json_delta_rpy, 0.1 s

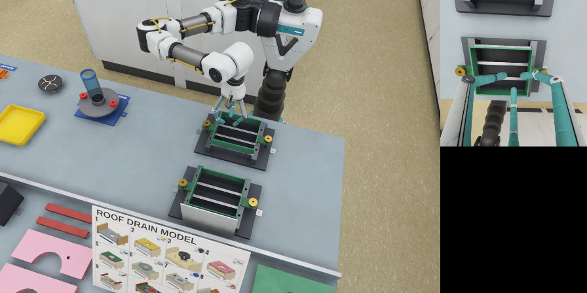R 460 -135 976, 0 -1 -100, -47 -88 1, 36, tips 0 -24 200, 21 12 199, -21 12 199. Base. Camera 1179 -15 1861, -55 -11 -83, -27 96 5

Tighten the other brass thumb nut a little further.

{"arm": {"position": {"x": 0.3, "y": 22.6, "z": -0.2}, "rotation": {"roll": 0.2, "pitch": -0.2, "yaw": 6.3}, "grip": 0.21}}
